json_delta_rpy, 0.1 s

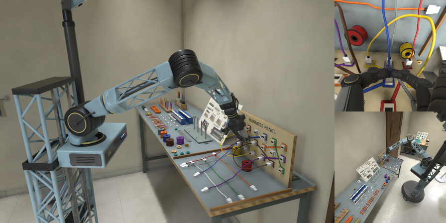R 821 373 125, 37 21 -91, -44 90 3, 0, tips 0 -14 157, 30 124 157, 0 9 159, -30 124 158. Base. Camera 555 -996 719, -12 95 -29, 99 11 -4

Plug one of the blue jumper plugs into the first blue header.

{"arm": {"position": {"x": 2.1, "y": 0.9, "z": 0.9}, "thumb": {"thumb_x": 0.0, "thumb_y": 6.2, "thumb_z": -6.2}, "index": {"index_x": 0.0, "index_y": -2.0, "index_z": 1.8}, "middle": {"middle_x": 0.0, "middle_y": -8.5, "middle_z": -10.2}, "ring": {"ring_x": 0.0, "ring_y": -2.0, "ring_z": 1.9}}}
